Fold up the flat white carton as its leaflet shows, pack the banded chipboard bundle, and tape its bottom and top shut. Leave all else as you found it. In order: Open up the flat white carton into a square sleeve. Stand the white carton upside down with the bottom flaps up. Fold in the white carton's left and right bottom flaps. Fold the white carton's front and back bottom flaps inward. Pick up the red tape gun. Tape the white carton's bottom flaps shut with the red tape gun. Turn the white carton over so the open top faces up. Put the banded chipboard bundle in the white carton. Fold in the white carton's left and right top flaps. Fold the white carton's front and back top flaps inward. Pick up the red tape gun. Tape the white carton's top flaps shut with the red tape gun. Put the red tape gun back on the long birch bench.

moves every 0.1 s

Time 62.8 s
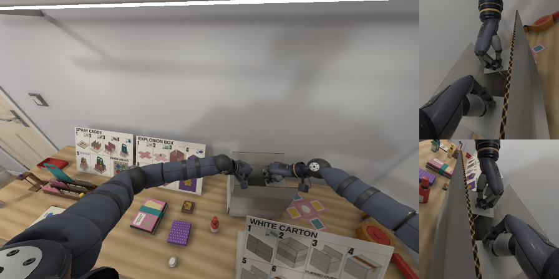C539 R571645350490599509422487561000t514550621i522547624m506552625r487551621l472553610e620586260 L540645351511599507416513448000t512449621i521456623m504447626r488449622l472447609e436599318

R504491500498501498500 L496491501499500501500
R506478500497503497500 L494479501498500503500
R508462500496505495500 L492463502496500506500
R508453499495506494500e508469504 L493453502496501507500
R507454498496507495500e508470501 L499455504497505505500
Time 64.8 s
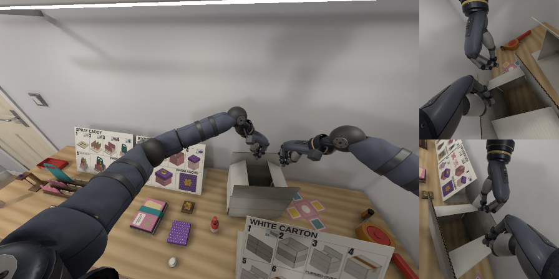C539 R575608345500600500447500585000t514551621i522547624m506552625r487551621l472553610e628564256 L549611357500600500401500488000t512450621i522442626m503438627r486441624l472444610e453577328

R500500500 Lt502580490i501429482m501432482r499435486l494442486
Lt500549485i497461481r502449480l500446477
Lt500526484r503474485l505467478
Lt501512491i498496496m500494496r502490493l503487488
Lr501496497l502494494
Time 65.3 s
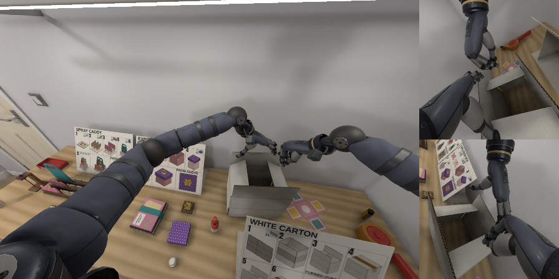C539 R575608345500600500447500585000t514551621i522547624m506552625r487551621l472553610e628564256 L549611357500600500401500488096t514534608i521371608m504370609r488371606l469381590e453577328

R498500501 L498500501m500499499l501496496 B500500499
R497500501 L497500501r500499499l500496495 B500500496
R496500502 L495500501500499500500t500500499 B500500491
R495500503500499500500 L495500501 B500500487
R494500503500498500500 L494500502500499500500 B500500484
